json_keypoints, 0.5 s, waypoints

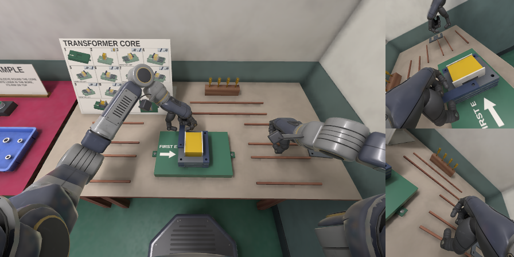R 382 -271 113, 0 0 -100, 100 0 0, 16, tips 17 25 107, 17 69 107, 7 44 74, -10 40 66, -21 39 59. L 449 41 80, -26 -1 -97, -1 100 0, 17, tips 17 -24 106, 17 -69 108, 6 -43 70, -10 -41 61, -22 -40 55. Base. Head 0 55. Camera 105 -2 591, 57 0 -82, 0 -100 0
{"right": {"points": [381.7, -270.9, 233.0, 363.8, -270.8, 112.9, 400.2, -270.9, 113.0], "thumb": [17.4, 25.2, 106.6], "index": [17.2, 69.2, 107.2], "middle": [6.6, 43.8, 74.3], "ring": [-9.8, 39.9, 65.7], "little": [-21.0, 38.8, 59.4]}, "left": {"points": [480.2, 41.7, 195.7, 449.3, 59.4, 79.6, 449.7, 22.4, 79.7], "thumb": [17.1, -24.2, 106.5], "index": [16.8, -69.4, 108.3], "middle": [6.3, -42.9, 69.6], "ring": [-10.3, -41.0, 61.3], "little": [-21.8, -39.9, 54.9]}, "base": [0.0, 0.0, 0.000], "head": [-0.001, 0.961]}

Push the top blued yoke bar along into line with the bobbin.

{"right": {"points": [381.7, -270.6, 233.1, 363.4, -270.6, 113.1, 400.6, -270.7, 113.1], "thumb": [17.4, 25.1, 106.6], "middle": [6.6, 43.9, 73.6], "ring": [-9.8, 40.0, 65.3], "little": [-20.7, 38.8, 59.4]}, "left": {"points": [527.7, 67.5, 199.1, 499.7, 81.1, 81.7, 507.3, 44.5, 81.6], "thumb": [17.1, -25.2, 106.5], "index": [16.5, -69.6, 108.2], "middle": [6.3, -43.1, 74.3], "ring": [-10.2, -41.2, 65.0], "little": [-20.8, -39.0, 57.8]}, "base": [-0.1, 0.0, 0.000], "head": [0.000, 0.957]}
